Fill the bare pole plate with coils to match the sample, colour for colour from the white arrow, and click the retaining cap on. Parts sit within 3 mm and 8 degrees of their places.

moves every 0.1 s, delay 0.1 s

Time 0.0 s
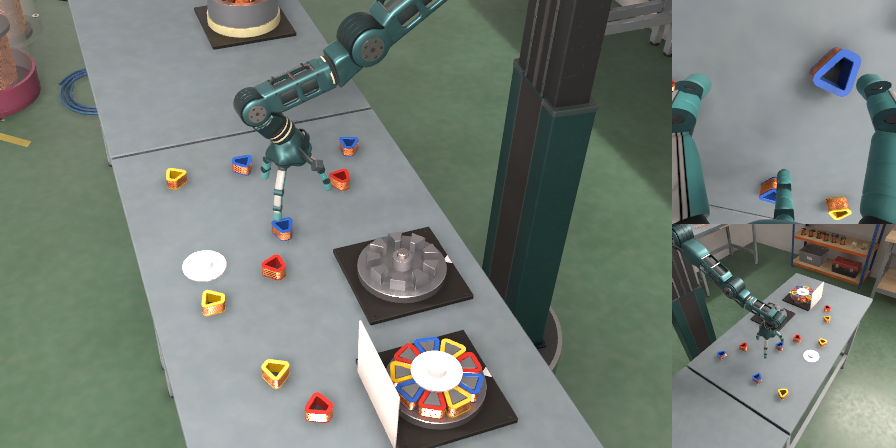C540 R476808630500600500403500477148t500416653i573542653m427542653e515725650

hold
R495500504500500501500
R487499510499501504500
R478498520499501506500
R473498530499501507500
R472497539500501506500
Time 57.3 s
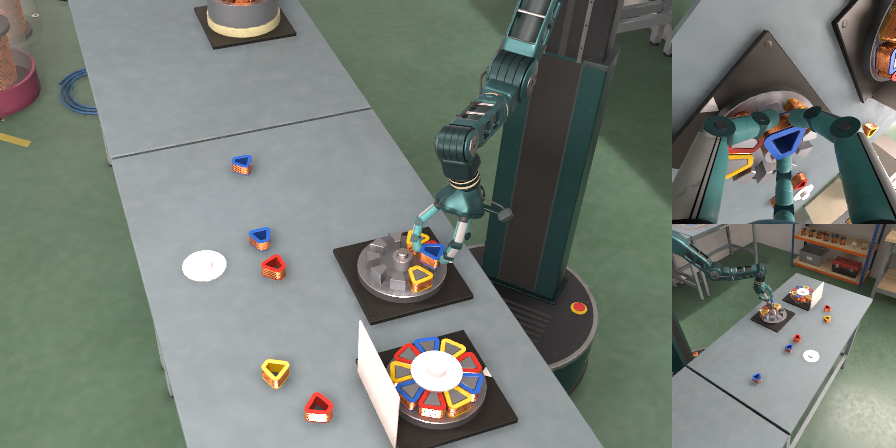C540 R554802573472589464426456448036t500485652i513507652m457525653e591741641

hold
R500502499
R501504498500500501500
R501503498
R500502500
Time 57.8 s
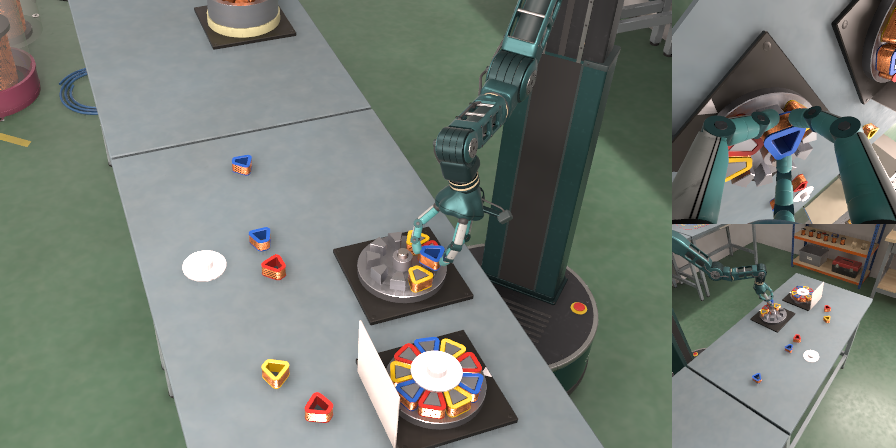C540 R554803572472589464427456448036t500485652i513507652m457525653e591741640

R499502500
R500504501
R500505500
R500506500
R500507500
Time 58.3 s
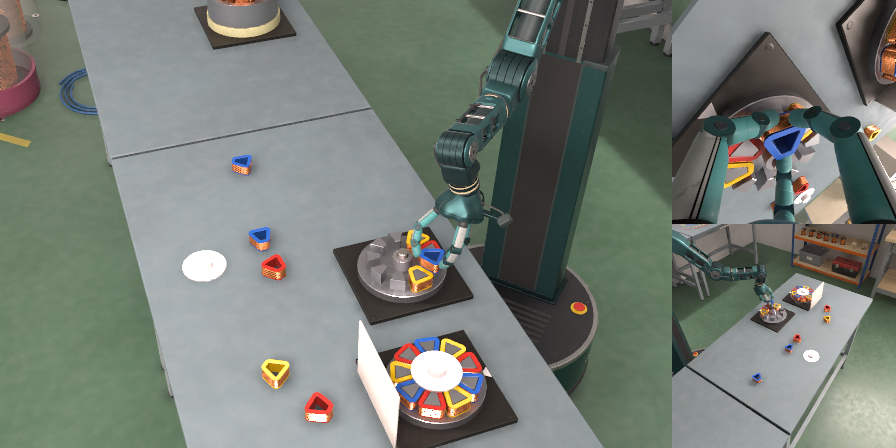C540 R554805572472589464427456448036t500485652i513507652m457525653e591741640

R500510500
R500511500
R500510500
R500506500
hold
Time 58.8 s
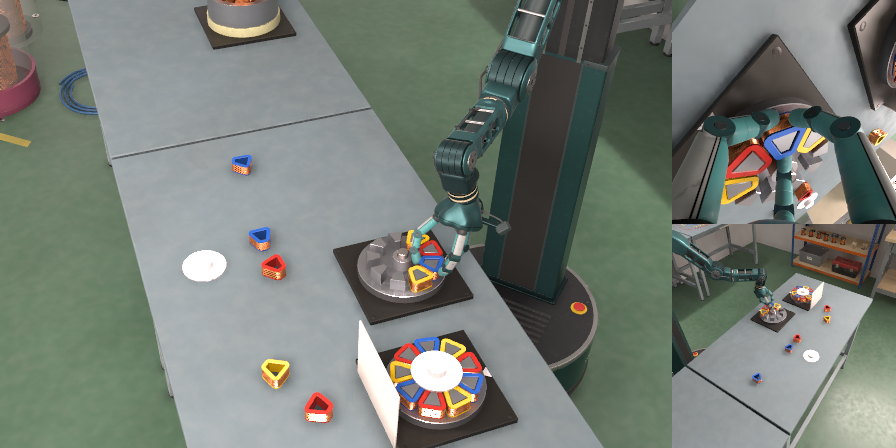C540 R554810572472589464427456448036t500485652i513507652m457525653e591740639

hold
Rt500490500i509505500m500500501
Rt500488498i508505499m500500501
Rt500490496i508505498m501500500
R500501500t500490495i510506499
Rt500490499i506503501
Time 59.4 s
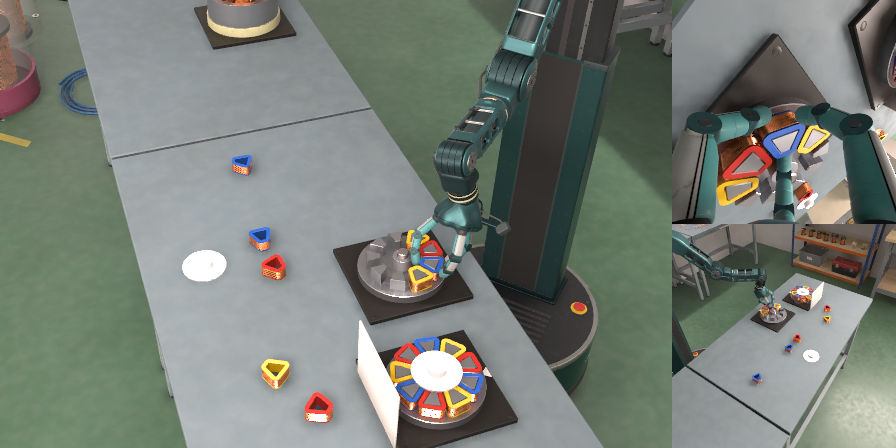C540 R554810572472589464427456448048t500475649i520511651m457525654e591740639

Rt500497503i503501502
Rt500502505
Rt500504503
Rt500503501i499499500
hold
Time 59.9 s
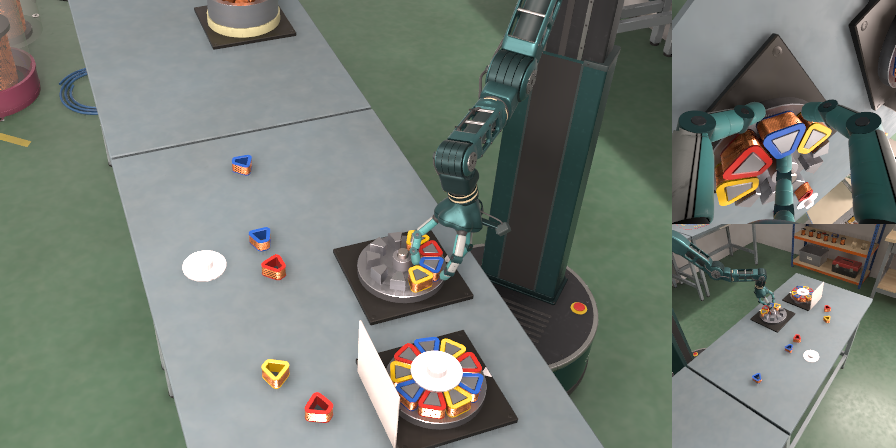C540 R554810572472589464427456448056t500470652i525515652m457525654e591740639

hold
R499497500
R499492500
R499485500
R499479500t500501500
R498474496498500501500t500500501
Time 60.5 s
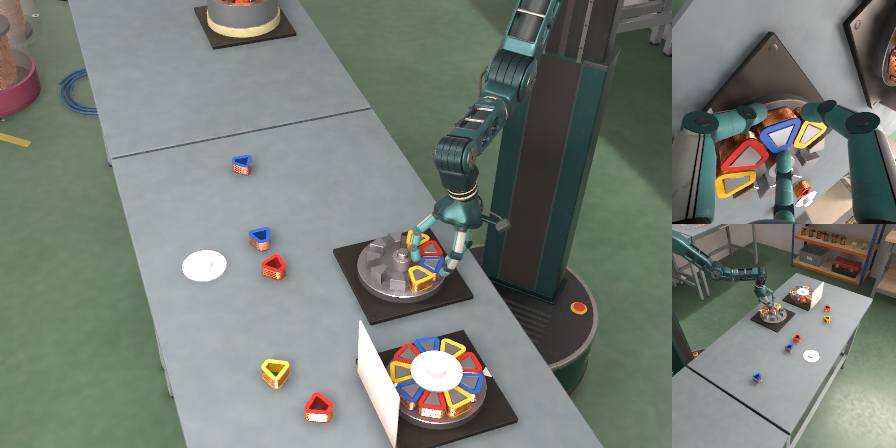C540 R554807572472589464427456448054t500472652i524514652m457525654e591741640

R496470491496500502500t500499501i501500501
R493462486494499504500
R490454482492498505500i501500500
R490451480490498505500
R490452479490498505500
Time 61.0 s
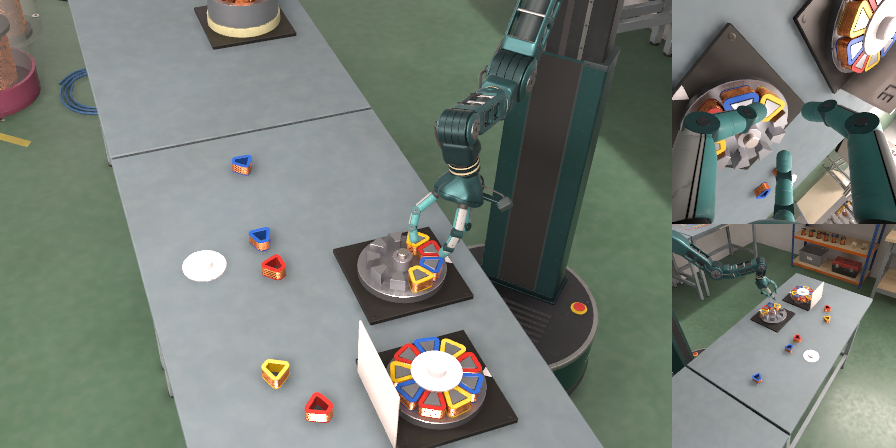C540 R550788566468584456430448451055t500471653i525515653m457525654e590740639

R491458481491499505500
R492466484492499504500
R494476489494499503500
R496484492496499502500
R498492496
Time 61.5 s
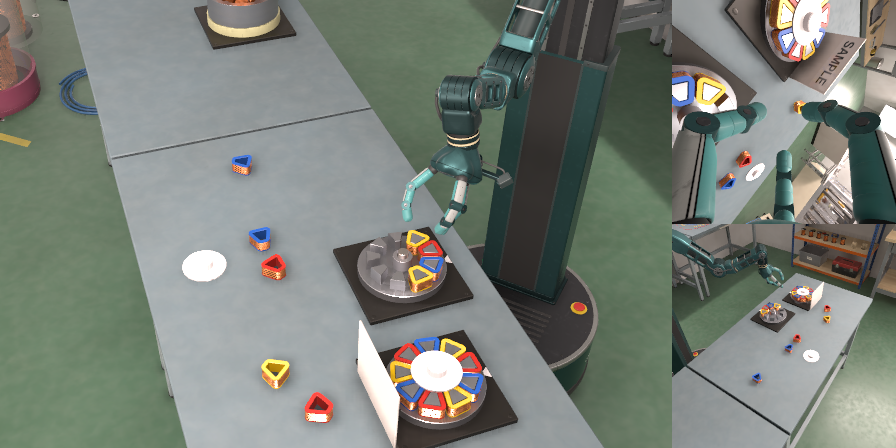C540 R546768557463574443436436458055t500471653i525515652m457525654e588736636

hold
R500500500
hold
hold
B500500508
B500500523
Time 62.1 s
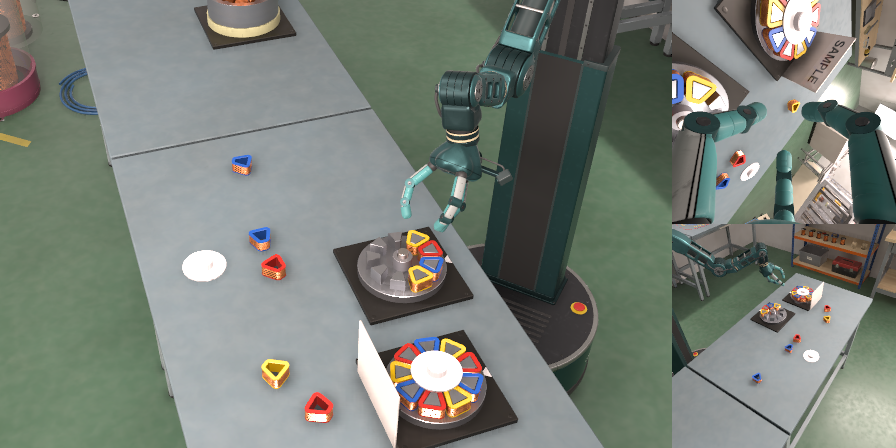C540 R545765556463572442436435459055t500471653i525515652m457525654e588735635

R501500499 B499500540
R503500499 B499500553
B500500562
R502500500 B501500568
B501500571
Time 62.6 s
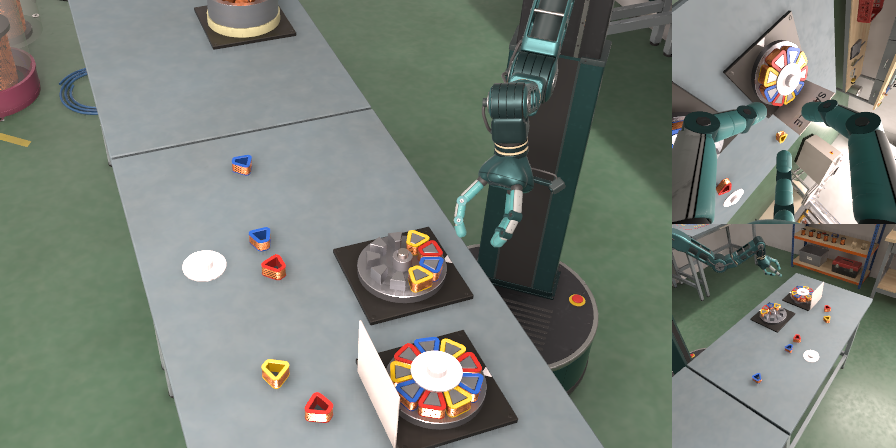C540 R574765543474572436445435449055t500471653i525515652m457525654e599735630

B501500569
B501500562
B501500552
B501500539
B501500523
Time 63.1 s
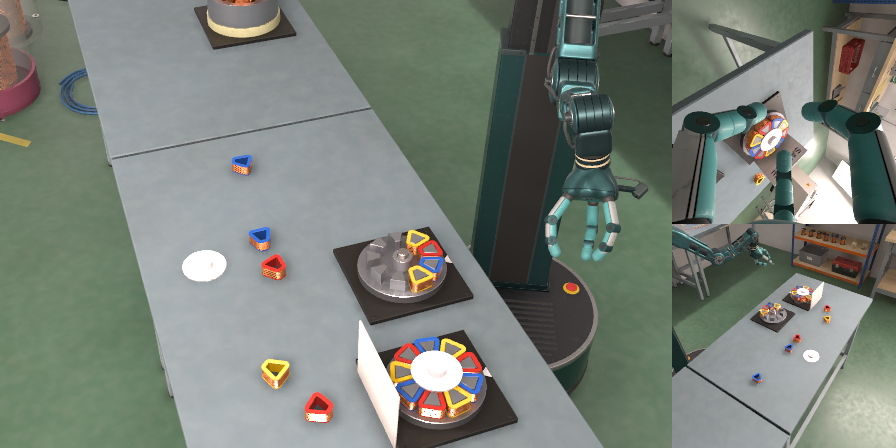C540 R612765535489572432458435437055t500471653i525515652m457525654e618735624

R497500500 B502500506
B508500493
B517500483
B526499478
R498503496500500500500 B535499474
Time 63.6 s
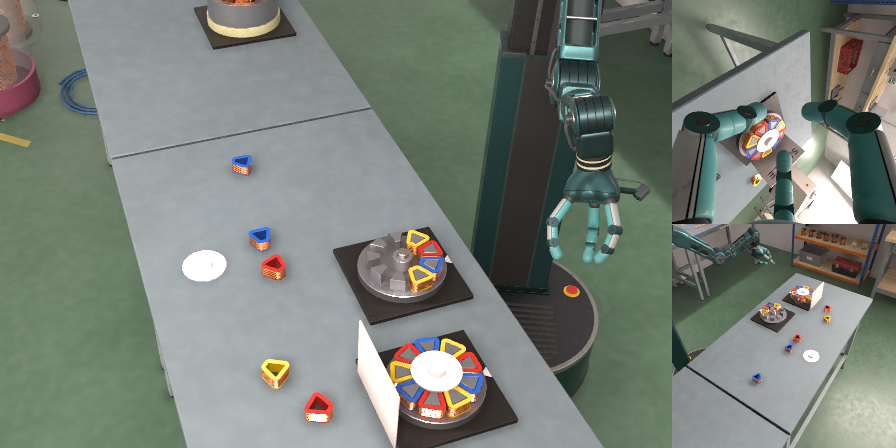C540 R607765531487572432456434439055t500471653i525515652m457525654e618735621

B543499468
B550499460
B556498451
R498500500 B561498445
B565498440
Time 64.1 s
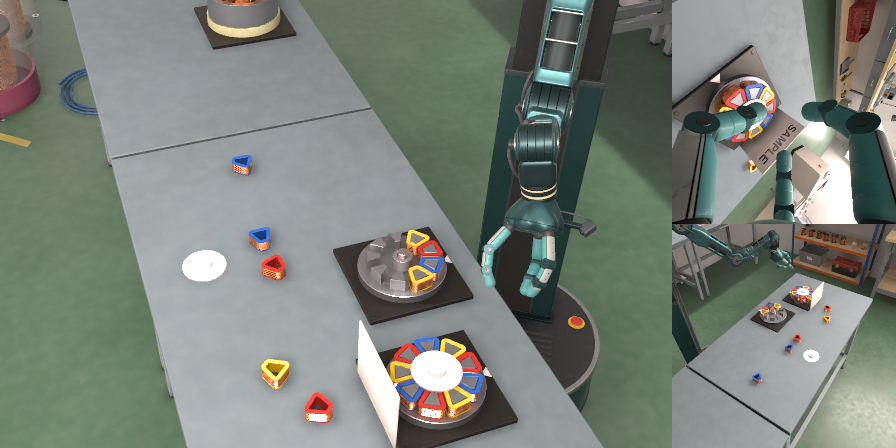C540 R573765512476572435447434447055t500471653i525515652m457525654e600735601

B568497436
B570497432
B570497433
B569497433
B566497434
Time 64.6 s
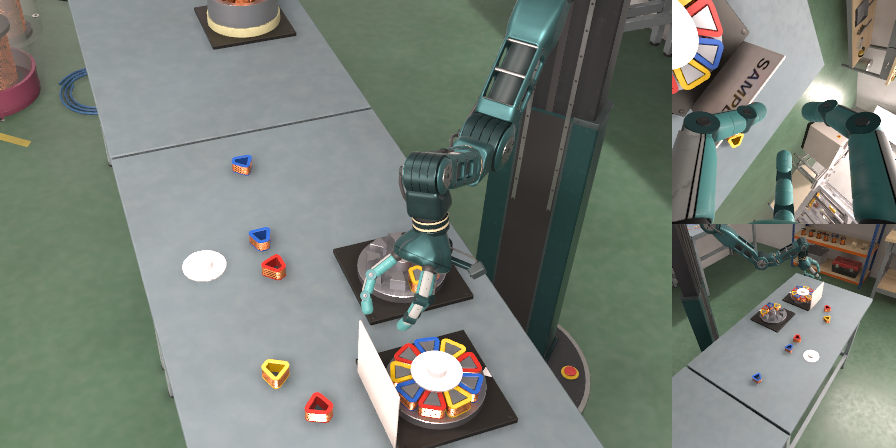C540 R519766495461572443435434461055t500471653i525515652m457525654e568735575

B562497438
B557497442
B550498449
B543498457
B535499465
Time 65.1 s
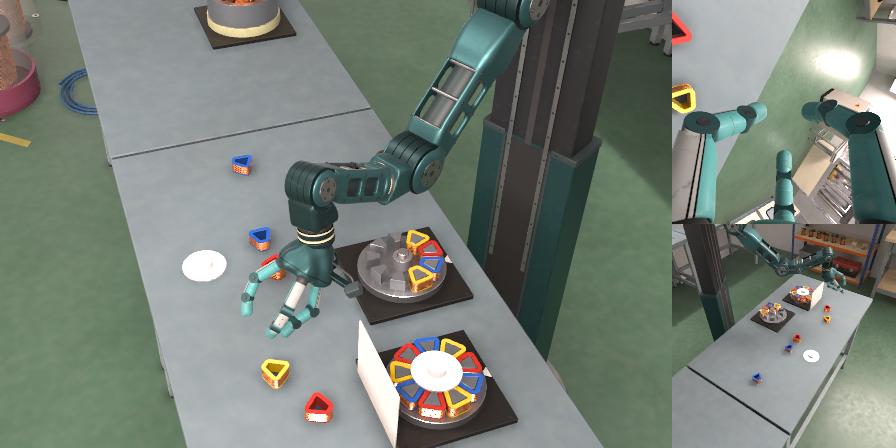C540 R471766493450572452428434476055t500471653i525515652m457525654e534735561

B527499473
R503498501 B518500483
R503498500 B508500491
hold
R503498501
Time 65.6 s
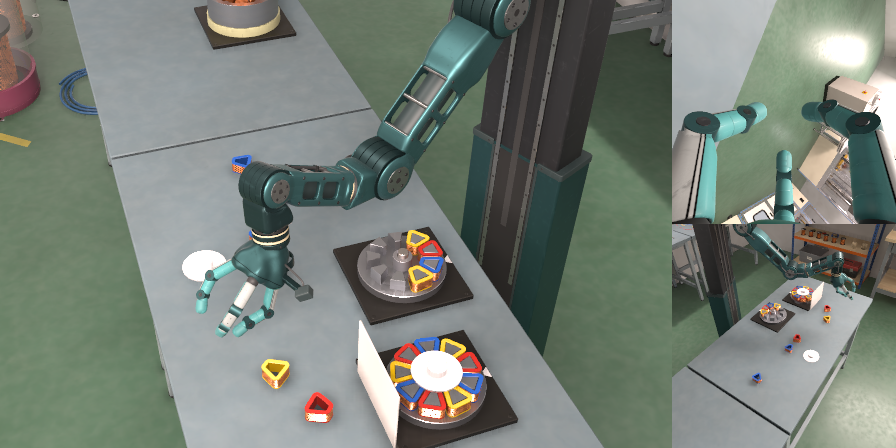C540 R455766494447572456427435481055t500471653i525515652m457525654e520735557

hold
hold
hold
hold
hold
